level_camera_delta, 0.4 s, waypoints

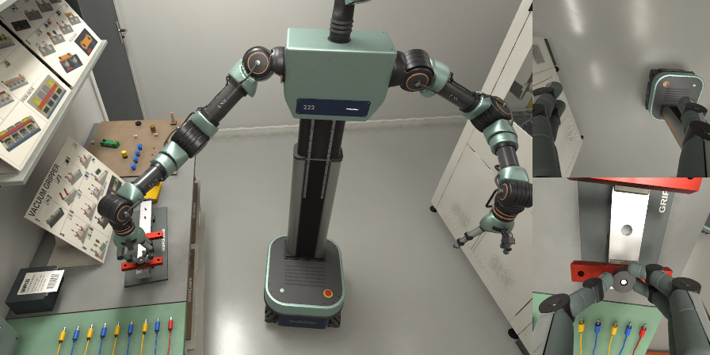R -399 951 674, 5 100 1, 93 -5 35, 17, tips 0 -17 144, 12 15 145, -12 20 147. L 698 907 696, 0 100 0, -100 0 7, 126, tips 0 75 145, 12 -74 147, -12 -74 147. Base. Camera 1046, 1 66 75, 100 -1 0

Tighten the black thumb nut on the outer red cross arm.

R501499498499516500484t500523489i500485494m500476490 L500500500500500500500
